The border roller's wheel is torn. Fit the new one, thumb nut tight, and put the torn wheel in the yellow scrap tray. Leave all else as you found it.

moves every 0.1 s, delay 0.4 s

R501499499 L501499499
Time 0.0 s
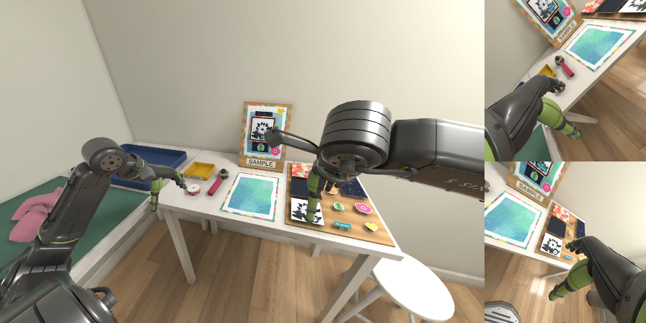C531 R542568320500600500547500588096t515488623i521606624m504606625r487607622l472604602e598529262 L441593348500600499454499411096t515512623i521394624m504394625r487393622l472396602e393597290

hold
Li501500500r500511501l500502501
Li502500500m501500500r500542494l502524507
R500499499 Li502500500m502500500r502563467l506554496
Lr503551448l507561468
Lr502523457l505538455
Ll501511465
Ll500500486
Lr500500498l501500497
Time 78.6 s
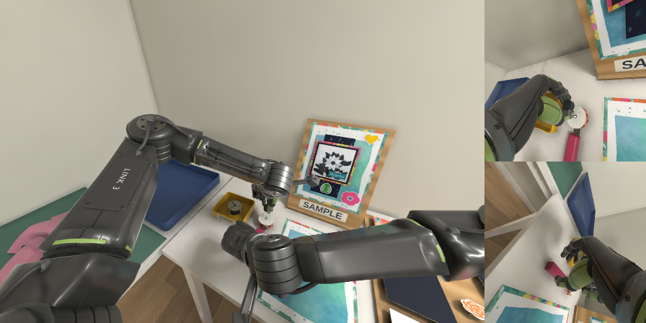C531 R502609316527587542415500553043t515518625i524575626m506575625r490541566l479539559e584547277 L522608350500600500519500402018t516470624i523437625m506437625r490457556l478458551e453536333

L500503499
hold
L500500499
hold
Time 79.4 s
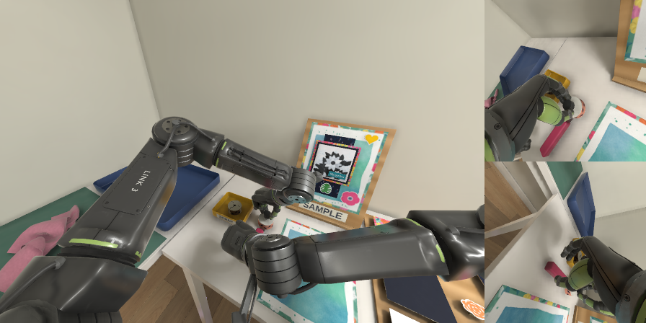C531 R502609316527587542415500553043t515518625i524575626m506575625r490541566l479539559e583547277 L521610346500600500554500416018t516470624i523437625m506437625r490457556l478458551e463538333

R505506507 L499502499
R505509508 L500502499
R505511507 L501502499
R504511505 L501503499
R502510503 L500503499
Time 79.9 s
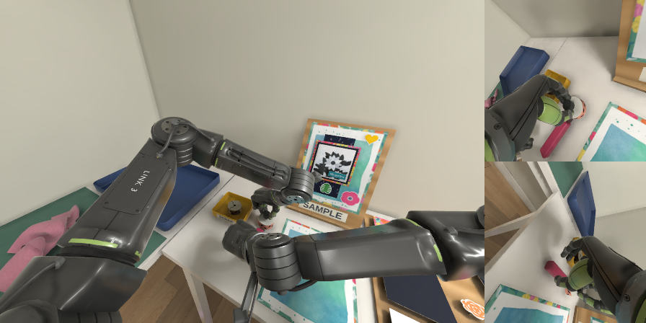C531 R503611318527587542415500553043t515518625i524575626m506575625r490541566l479539559e584548277 L521611346500600500554500416018t516470624i523437625m506437625r490457556l478458551e463538333

R501510500t500501500i500499500 L500502499
R500508499t500507499i499496499m500497499
R500504499t500503500i500497500m500497500
Rt500508498i500496499m500496499r500500499l500500499 L500500498
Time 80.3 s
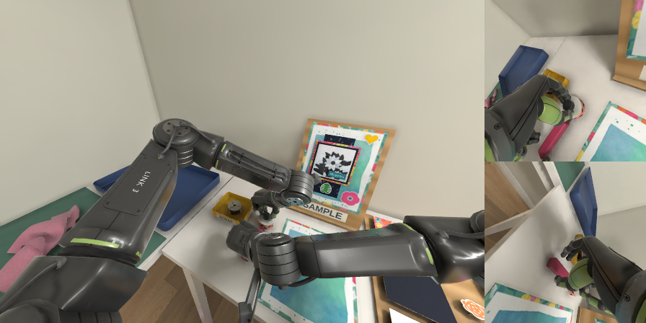C531 R505616321527587542415500553043t515518625i524575626m506575625r490541566l479539559e585551277 L521612346500600500554500416018t516470624i523437625m506437625r490457556l478458551e463539333

Rt500499500i500501500m500501500r500499500l500499500
Ri500501500m500500501
Rr500500501l500500501
Rt500503501i500497501m500496501 L500500499500501500500
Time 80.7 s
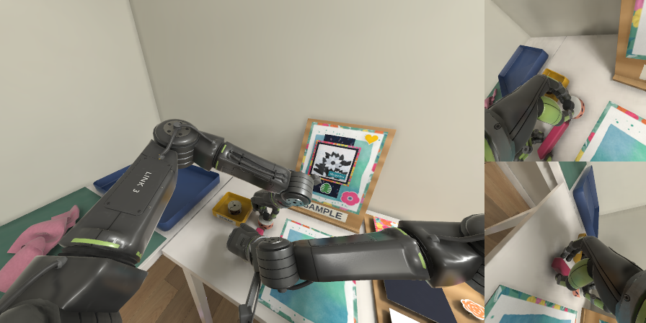C531 R505619321527587542415500553036t515522624i524572625m506573625r490541566l479539559e584553278 L521613346500600500554500416018t516470624i523437625m506437625r490457556l478458551e463539333

Rm500495500 L500500499500508500500
Rt500505500i500495500m500494499 L500500499500517500500
Rt500505500i500493500m500494500 L500500499500527500500e480494500
Rt500505500i500494500m500495500 L500500499500536500500
Rt500505500i500494500m500498500 L500500499500544500500
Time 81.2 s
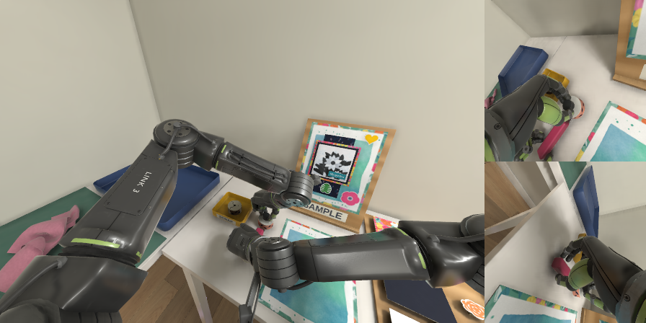C531 R505619321527587542415500553035t515522624i524572625m506572626r490540566l478539560e584554278 L521613346500600500554500416018t516470624i523437625m506437625r490457556l478458551e463539333

Rt500505499i500497499m500498499l501500499 L500500499500550500500e453503498
Rt501514495i499493497m500494497r500500497l501500497 L499500499501552500500t499486496i500505499
Rt502523492i498490496m500490496 L499500499501552500500e453505492
Rt502524491i498488496m499489495r500500497l501500497 L500500499501547500500
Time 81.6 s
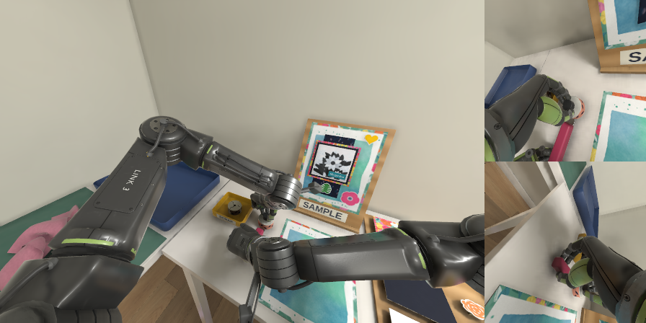C531 R505619321527587542415500553024t515527625i524566626m506565626r490540566l478539560e584554278 L521613346500600500518500402018t516470624i523437625m506437625r490457556l478458551e454537333

Rr500500497l501500497 L500500499500542500500e476497492
Rt502523492r500500497 L500500499500538500500
Rm500489496r500500497l500500498 L500500500500533499500
Rr500500497l500500498 L500500500500530499500
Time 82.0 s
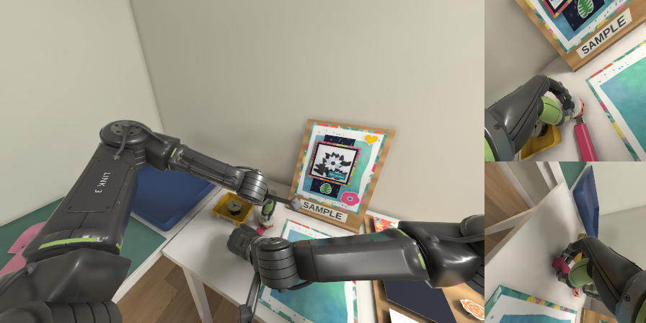C531 R505619321527587542415500553021t515529624i524565625m506565625r490540564l479539558e585554278 L521613346499600500445500416018t516470624i524437625m506437625r490457556l478458551e435539331

L500500500501529500500e493520503
Rr500501497l500501498 L500500500501531500500e496532506
L499500500500533500500
L499500500500535500500
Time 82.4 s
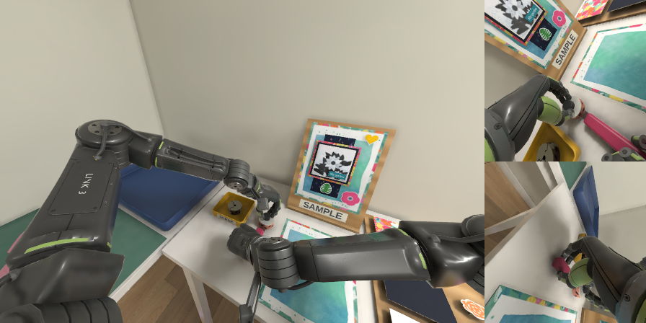C531 R505619321527587542415500553021t515529624i523565625m506564625r490540561l479539555e585554278 L521613346499600500409499459018t516470624i524438625m506437625r490457556l478458551e428538329

L500500499500540500500
Rr499501499l500501499 L500500499500548501500
L501501499500552501500e541512511
L501501499500553500500
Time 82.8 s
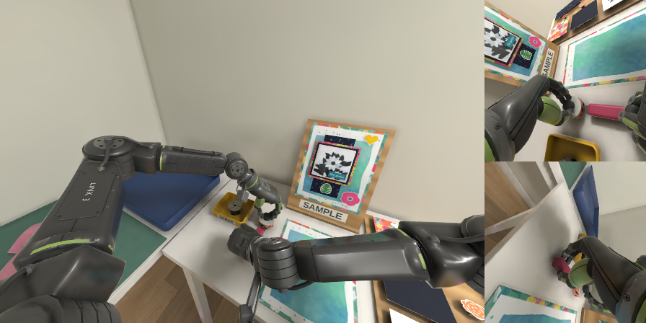C531 R505619321527587542415500553021t515529624i524565625m506564625r490541557l479540552e585554278 L521613346500600501400500505018t516470624i524437625m506437625r490457556l478458551e426548330

Rr500502499l500501500 L501500499500554500500
L501501499500554501500e555504503
L501501498501553501500
L500501498501553501500e548497496
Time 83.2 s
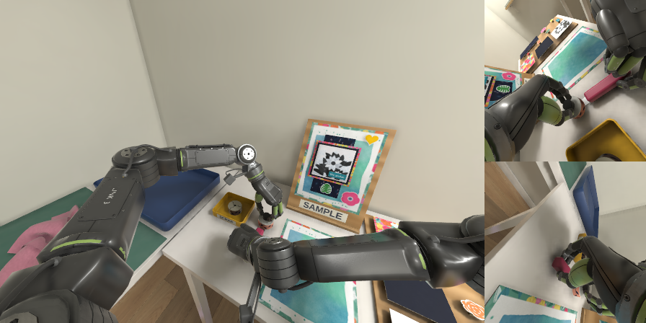C531 R505619321527587542415500553021t515529624i524565625m506564625r490541557l478541551e585554278 L521613346500600501419500559018t516470624i524437625m506437625r490457556l478458551e438555334

L500501498501548501500
L500500498501539501500t498487496
L500501499500525501500t499494499i499502500m500503499e519497496
L500501499500508501500t500501500i500499500m500499500
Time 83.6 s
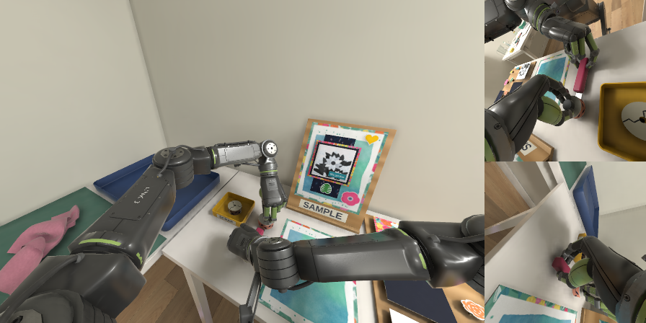C531 R505619321527587542415500553021t515529624i524565625m506564625r490543556l478542551e585554278 L521613346501600500496500600018t516470624i524437625m506437625r490457556l478458551e459557336

L500500499501492501500t500502500i500498500m500498500
L500500499501479501500t500504500i500496500m500496500
L500500499500465500500t500511500i500489500m500489500r500502502l500501502e478501504
L500499499500454500500r500501504l500501503
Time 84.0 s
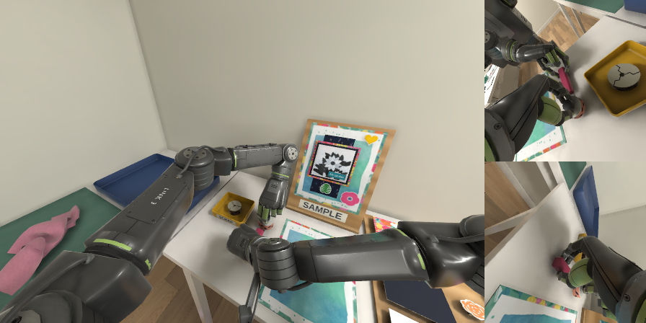C531 R505619321527587542415500553021t515529624i524565625m506564625r490543556l478542551e584554278 L521613346501600499551500586018t516470624i524437625m506437625r490457556l478458551e471556334

L499498499500449500500t499506500r500502507l501502506
L499498499499447499500l501501503e450498501
L500498499499446499500i499499500r500500504
L500497499500446500500r500500502l500500502
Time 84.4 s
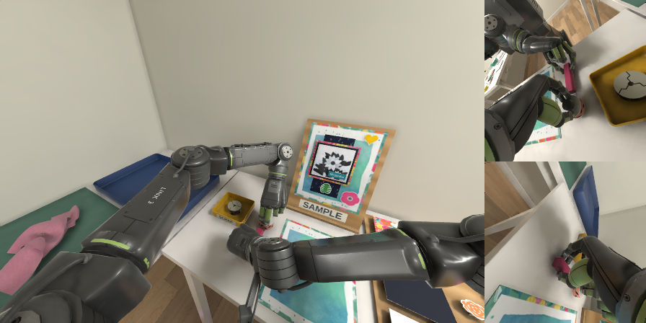C531 R505619321527587542415500553021t515529624i524565625m506564625r490543556l478542551e584554278 L521614346500600500524500597029t516476625i524432625m506431625r490457556l478458551e466556335

L500497498500447499500r500500502e452492491
L500498498500449499500
L501498498500453499500r500500501l500500502e470481489
L501498498500461499500r500501501e484475491
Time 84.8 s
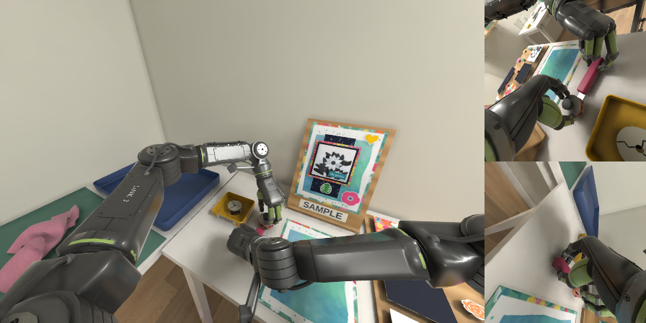C531 R505619321527587542415500553021t515529624i524565625m506564625r490543556l478542551e585553277 L521614346500600500448500585042t515482625i524425625m506425625r490459563l479460556e446555336

L501498499500466499500
L501498499500468499500l501501501
L501499498499471500500
L501499498499472500500e502491498
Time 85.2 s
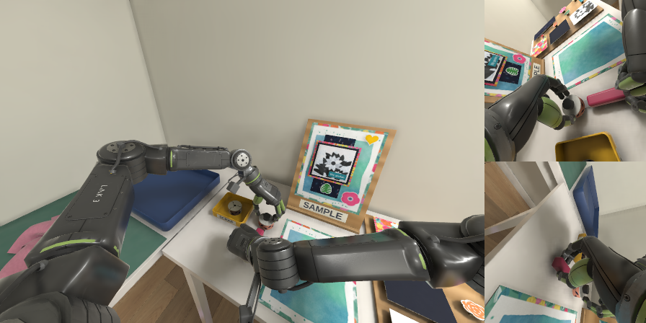C531 R505619321527587542415500553021t515529624i524565625m506564625r490543556l478542551e585554278 L521614346499600501403499525042t515482625i523425625m506425625r490459565l478460558e429549331

L501499498500472500500e498506501
L500499499500468500500e501519505
L500498500500462500500e506525508
L500498500500456500500
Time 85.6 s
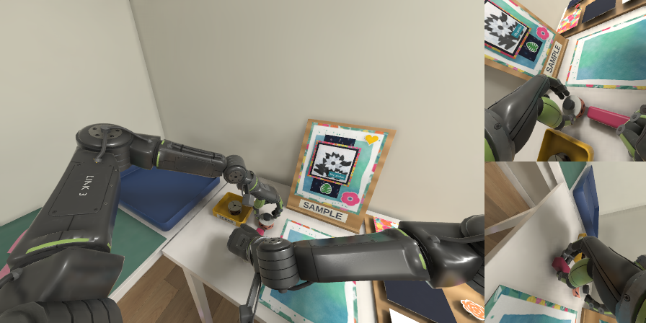C531 R505619321527587542415500553021t515529624i524565625m506564625r490543556l478542551e585554278 L521614346500600500403500477042t515482625i523425625m506425625r490460566l479461560e427539329

L501499499500451500500
L502498499500449500500t500494500i500504500m500505500
L502499499500447500500
L501499498500448500500t500495500i500504500m500505500e551499505
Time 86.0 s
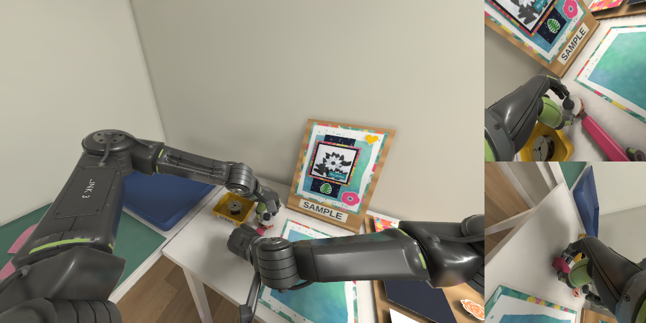C531 R505619321527587542415500553021t515529624i524565625m506564625r490543556l478542551e585554278 L521614346499600500424499434042t515482625i523425625m506425625r490460566l479461560e428545330

L500499498500453501500t500495500i500504500m500505500
L500499498499461501500t500495500i500504500m500505500
L500499498499472501500t500495500i500504500m500505500e526496498
L500499499500482501500t500495500i500504500m500505500e518490497
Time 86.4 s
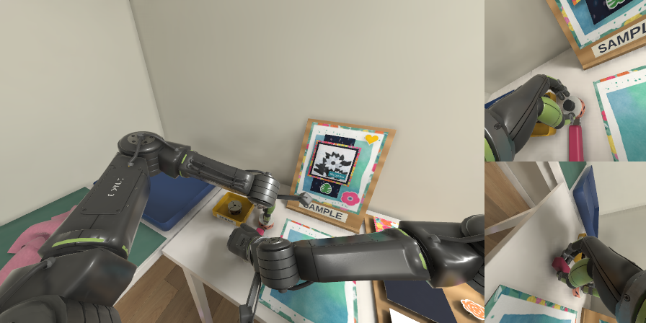C531 R505619321527587542415500553021t515529624i524565625m506564625r490543556l478542551e585554278 L521613346501600500491500400035t515478625i523428625m506428625r490460566l479461560e445546335

L501499499500492500500t500500499i500504500m500505500
L500499499500498500500i500504500m500502500
L500499499i500504500m500500499
Lt501500500i500504500m500499500
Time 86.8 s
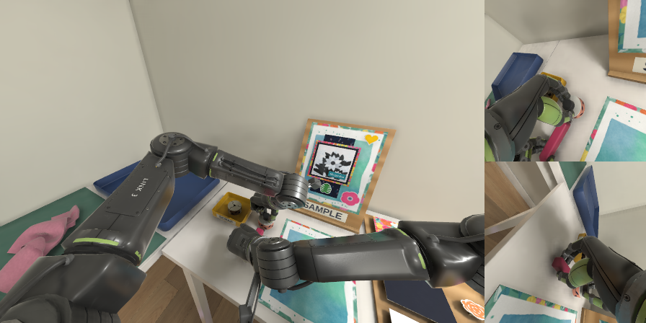C531 R505619321527587542415500553021t515529624i524565625m506564625r490543556l478542551e584554278 L521614346500600499548500412024t515472625i523432625m506434625r490460566l479461560e460546335

L501499499500501500500t501495499i500501499m500503499
L501499499500508500500t501489498i499502499m500506499r500500497l500500498
L500499498500516500500t501490498m500505499
L500499499500526500500i500503499r500500497l501500497e480494500
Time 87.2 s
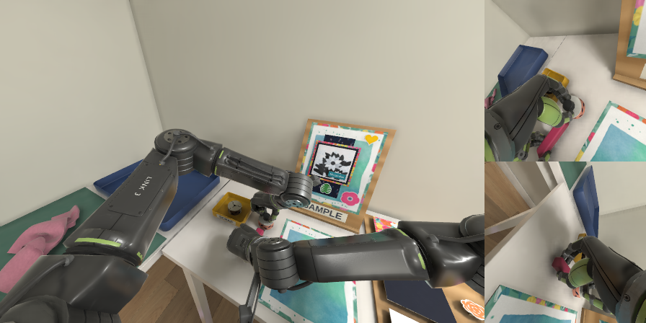C531 R505619321527587542415500553021t515529624i524565625m506564625r490543556l478542551e584554278 L521614346500600500554500416022t514474624i524437625m506437625r490460566l479461560e462545334

L500499499501536500500t500491498i500504499m500504498r500500497
L500499499501544500500r500500497l501499497
L500499499500549500500r500500497e453500496
L500499499500552500500t499490498r500500497l500500498
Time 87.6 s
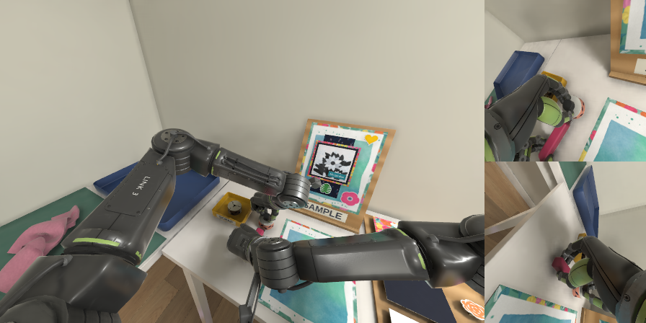C531 R505619321527587542415500553021t515529624i524565625m506564625r490543556l478542551e584554278 L521614346500600500547500412019t515472624i523437625m506438625r490460564l479461559e459545335

L500499499501552500500t499489497i499505499m500505498r500499497l500500498e454503491
L500499499501547499500t500488497l500500498
L500499499500542500500t500487496i499506498m500506498l500499498e475497492
L500499499500539500500r499499499
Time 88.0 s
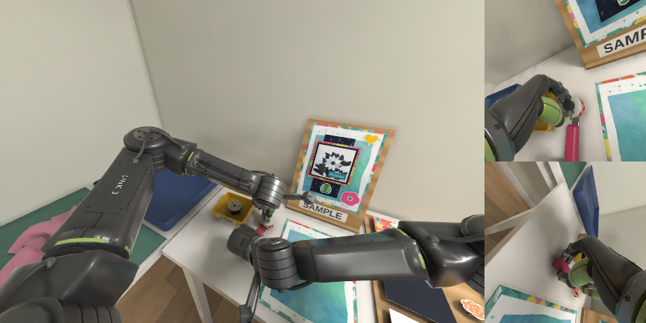C531 R505619321527587542415500553021t515529624i524565625m506564625r490543556l478542551e585554278 L521614346499600500481499402019t516472624i524437625m506439625r490460560l479460555e443543334

L500499499500534499500t499488497l500499499
L500499500500531500500m499507497r500499499l500499499
L500499500500531500500t499490497m499506497r500499499
L500499499501533500500t499493498i499504499m500505498e499526504
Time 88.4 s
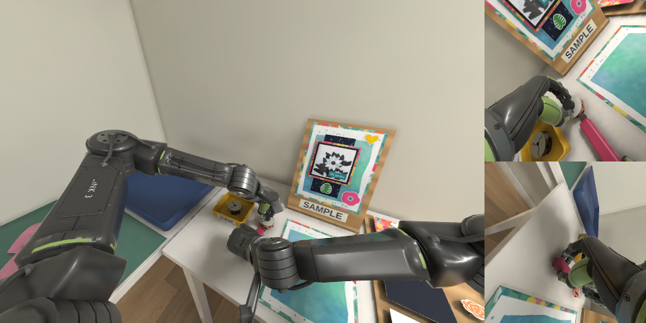C531 R505619321527587542415500553021t516529624i524565625m506564625r490543556l478542551e585554278 L521614346499600500421499439018t516471624i524437625m507438625r490459558l479460552e428543330

L500498499501536500500r500499499e503536506
L500499499500538500500t499492498e510537507
L500499499500544500500
L500499499501549500500
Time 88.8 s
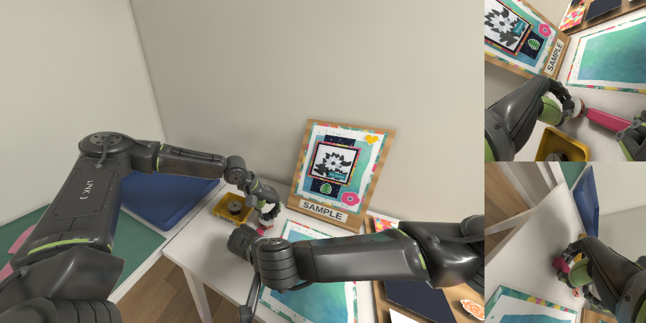C531 R505619321527587542415500553021t515529624i524565625m506564625r490543556l478542551e585554278 L521614346499600500401499483018t515471624i524437625m506438625r490458556l478459551e425545330

L501499498501553500500
L501499498501553500500e548503508
Rt503523492 L500500498501553500500
L500499499501553501500t499490497i500505499e553493502
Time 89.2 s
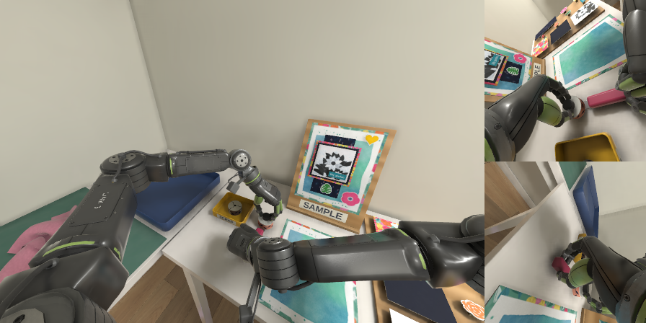C531 R505619321527587542415500553021t515529624i524565625m506564625r490543556l478542551e585554278 L521614346500600500409500541019t515471624i523436625m507438625r490457556l478458551e431560333

L500499499501553501500t499488497m499506498
L500499499501552501500i499506498e545494495
L500500498501544501500e535486494
L500499499501534501500t500491498i499504499m500505498e525482494
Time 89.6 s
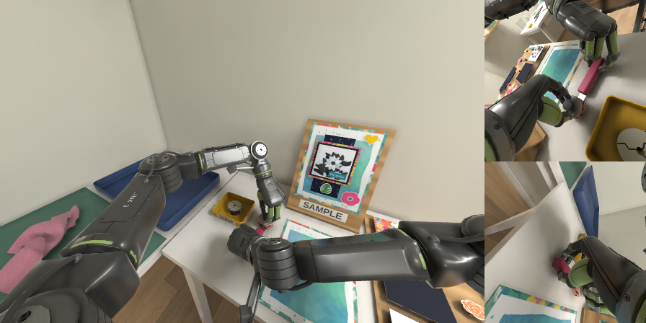C531 R505619321527587542415500553021t515529624i524565625m506564625r490543556l478542551e585554278 L521614346501600500465500594019t515471624i523437625m507438625r490457556l478458551e450562336

L500499499501517500500t500497499i500501500m500501499
L500499499500501500500t500501500i501499500m500499500
L499499500500486500500t500503500i500497500m500497500e493499501
L500499500500474500500t500505500i500495500m500495500
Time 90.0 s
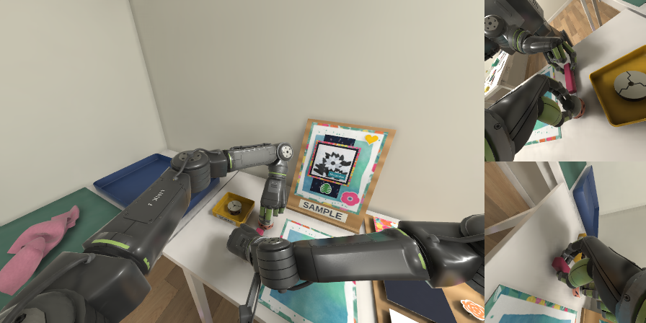C531 R505619321527587542415500553021t516529624i524565625m506564625r490543556l478542551e584554278 L521614346500600499538500592018t514471624i523437625m506438625r490457556l478458551e469558335

L500499499500461500500t501511500i500489500m500487500r500500503l500500503
L500499498500451500500t501508500i500491500m501488500r500501504l500501503e461501505
L499498499500447499500m501493500r500502507l501502506
L499498499500447499500t500501500m500499500r500501504l500501503e449496500
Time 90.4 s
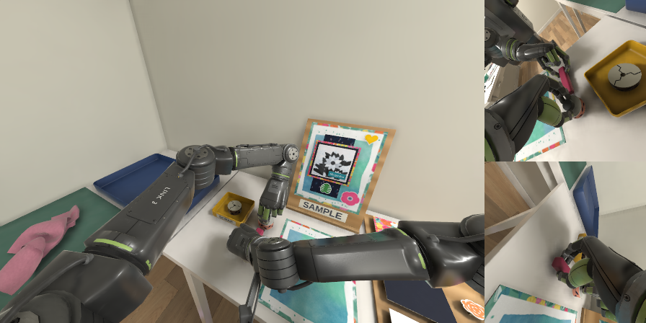C531 R505619321527587542415500553021t515529624i524565625m506564625r490543556l478542551e584554278 L521614346500600499544500590022t514473624i524435625m506436625r490457556l478458551e470555334

L500498499500446499500m500501500r500500504l500500503
L501498498500447499500r500500502l500500502
L500498498499448499500r500500502e456489490
L501498498499450499500r500500502
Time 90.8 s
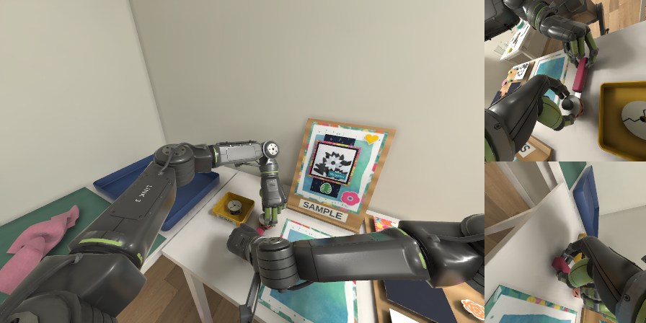C531 R505619321527587542415500553021t516529624i524565625m506564625r490543556l478542551e584553277 L521614346500600500478499597042t515482624i524425625m506424625r490459560l478460555e455555336

L501498498500457499500l500500501e477479490
L501498498500464499500r500501501
L501498498500468500500e495471492
L501499498500470500500l501501501
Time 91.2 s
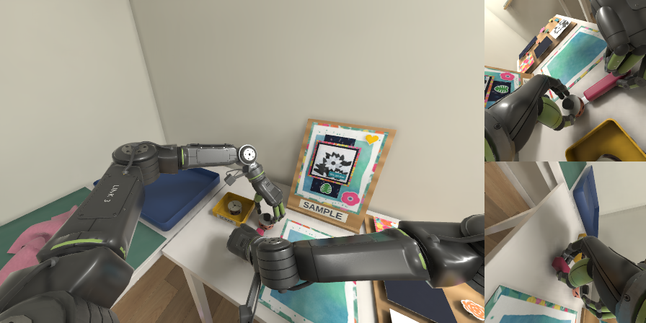C531 R505619321527587542415500553021t516529624i524565625m506564625r490543556l478542551e585554277 L521614346499600500420499560042t515482624i524425625m506424625r490459564l478460558e434552333

L501498498500472500500e504478495
L500499498499473500500e500493498
L500499499499473500500e499507502
L501499499500469500500e500519506
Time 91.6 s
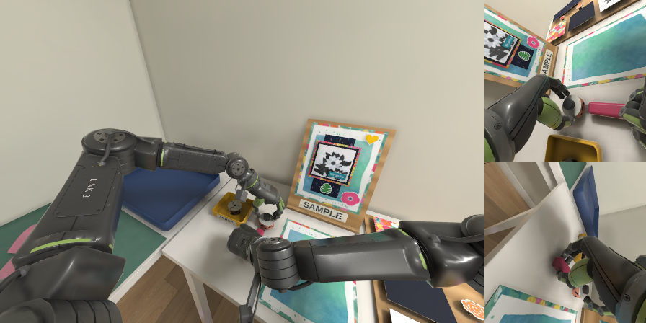C531 R505619321527587542415500553021t516529624i524565625m506564625r490543556l478542551e585554278 L521614346499600500400499496042t515482624i524425625m506424625r490460566l478460559e428541329

L501499499500461500500e506525509
L501499500500456499500
L501498500500452500500
L502498499500448500500t500495500i500504500m500505500
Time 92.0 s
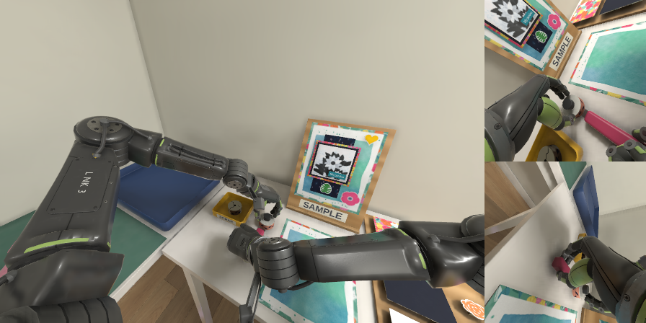C531 R505619321527587542415500553021t516529624i524565625m506564625r490543556l478542551e585554278 L521614346499600500410499456042t515482624i524425625m506424625r490460566l479461560e428537328

L502499498500447500500
L501499498500448501500i500504500m500505500e551499504
L500499499500454501500t500497500i500504500m500505500
L500499499500462501500t500497500i500504500m500505500
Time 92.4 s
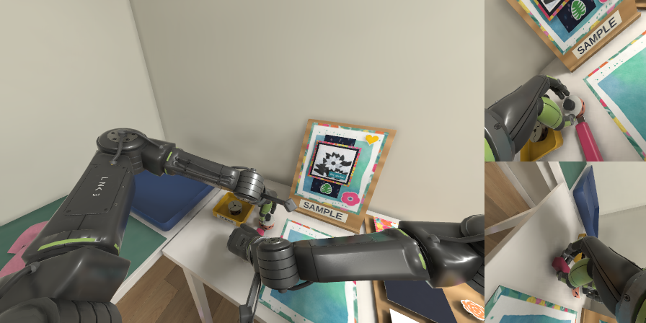C531 R505619321527587542415500553021t516529624i524565625m506564625r490543556l478542551e585554278 L521614346500600499454499411042t515482624i524425625m506424625r490460566l479461560e436543332

L500500498499473501500t500497500i500504500m500505500
L500499498499483500500t500496500i500504500m500505500e514500499
L500499499500493500500t500496500i500504500m500505500
Lt500496500i500504500m500505500
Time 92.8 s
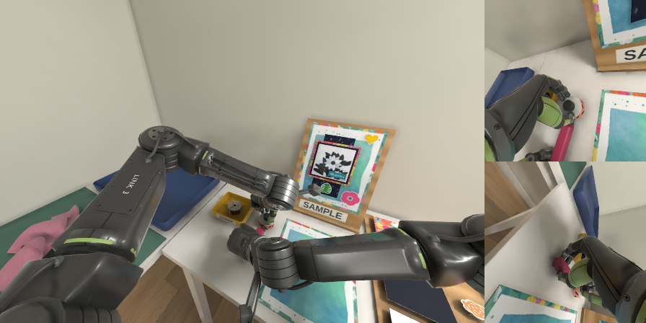C531 R505619321527587542415500553021t516529624i524565625m506564625r490543556l478542551e584553278 L521613346500600500528500404032t515477624i524430625m506431625r490460566l479461560e455543335

Lt500501500i500504500m500501500
L501499499500500500500i500505500
L501499499500501500500i500505500
L500499498500508500500t500497500i499500500m500502500
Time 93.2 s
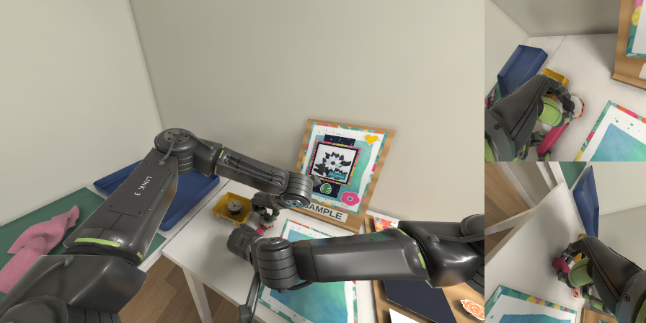C531 R505619321527587542415500553021t516529624i524565625m506564625r490543556l478542551e584554278 L521614346500600500554500416023t515473624i524435625m506437626r490460566l479461560e462544334

L500499498500517500500t501491498i499501499m500504498r500500499l500500499
L500499499500528500500t501487497i499503498m500506498r500500497l500500497
L500499499501537500500t500489497i500505498l501500497e468495500
L500499499501544500500i500506498r500500497
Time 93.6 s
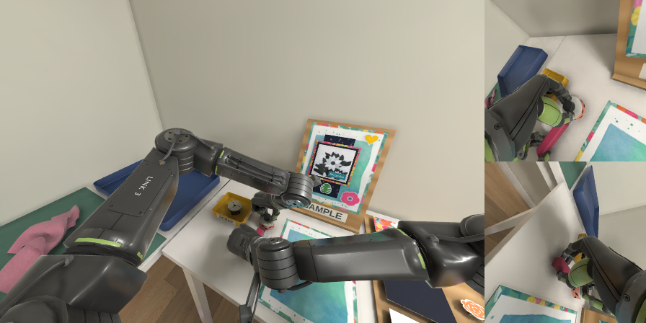C531 R505619321527587542415500553021t516529624i524565625m506564625r490543556l478542551e584554278 L521614346500600500553500415022t515475624i524439626m506438626r490460566l479461560e462544334

L500499499500550500500t499489498m499506498r500500497l501499497
L499498499500552500500t499487497i499507498m499507497e450503493
L499498499501552500500t500486496r500500497l500500498
R501499499 L500499498501547499500r500500497l500500498e465499490
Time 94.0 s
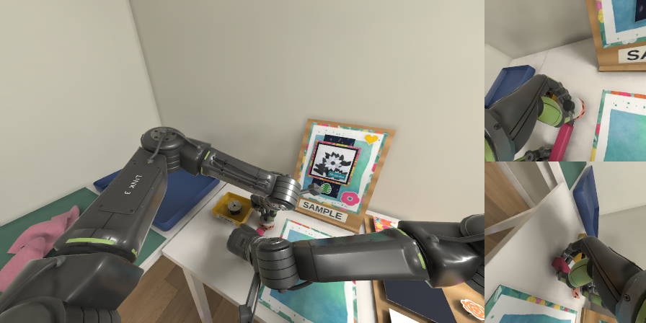C531 R505619321527587542415500553021t516529624i524565625m506564625r490543556l478542551e584554278 L521614346500600500516500401019t516472624i524438625m507439625r490460563l479461557e453543335

Rt501522492 L500499498500542499500i498508498l500500498
L500499499500538500500t499487497m500508497r499499498l500499498
L500499500500534500500e493499497
L500498499500531500500
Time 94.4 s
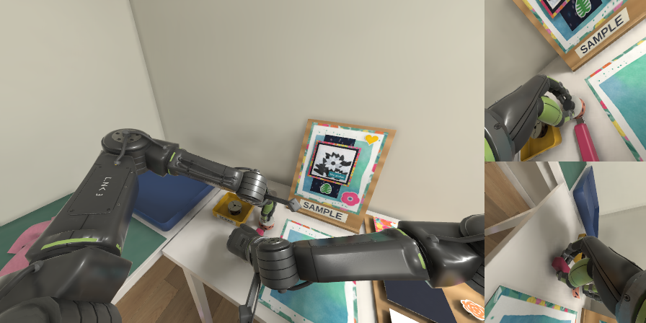C531 R505619321527587542415500553021t516529624i524565625m506564625r490543556l478542551e585554278 L521614346499600500452499412018t516472624i524438625m506439625r491460561l479460555e433544332

L501499499500531500500r500499499l500499499e497514502
L501499499500533500500e500529505
L500499499500535500500t500489497i499506498m500507497r500499499e503538506
L499499499500538500500t500491497i499505498m500506497r500499499l500499499e511535507
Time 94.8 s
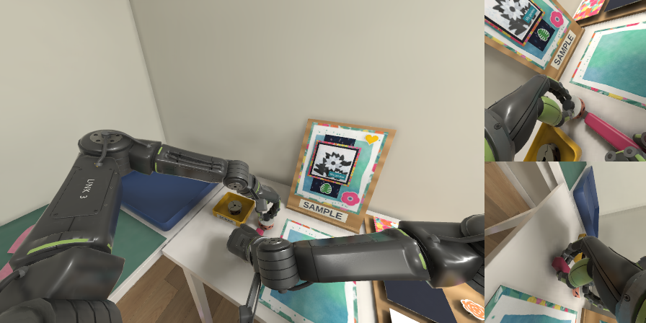C531 R505619321527587542415500553021t516529624i524565625m506564625r490543556l478542551e585554278 L521614346499600501407499463018t515472624i524438625m506439626r490460558l479460552e426543329

L499499499500544500500r500498499
L500499499501551500500
L501499499501553500500t500490498m500505498
L501499499501553500500e549503508
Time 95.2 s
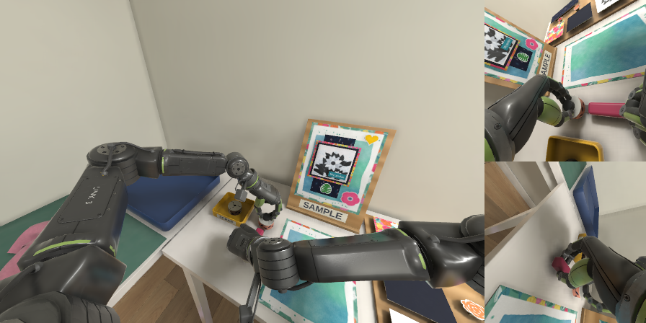C531 R505619321527587542415500553021t515529624i524565625m506564625r490543556l478542551e585554278 L521614346499600500401499511018t515472624i524438625m506439626r490459557l478459551e426554331

L500499498501553500500
L500499498501553501500t500487497i500506499m500506498e553493502
L500500499501553501500t500486496
L500499499501551501500t500485496i499507498m499507497e545493495
